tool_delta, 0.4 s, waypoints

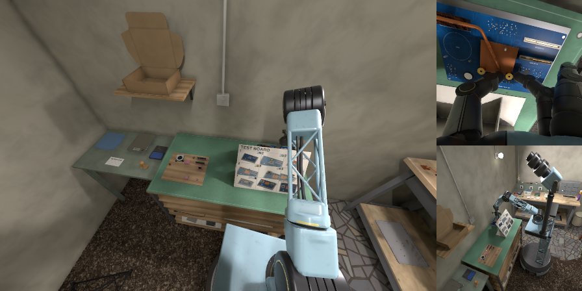R 484 857 699, -1 100 0, 100 1 0, 18, tips 0 -22 176, 30 108 170, 0 19 178, -30 106 171. Base. Head 15 48. Camera 1742, 0 74 67, 100 0 0

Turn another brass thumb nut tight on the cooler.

R500501497500501478504t500498500i500509493m500501500r500517488 B500500500
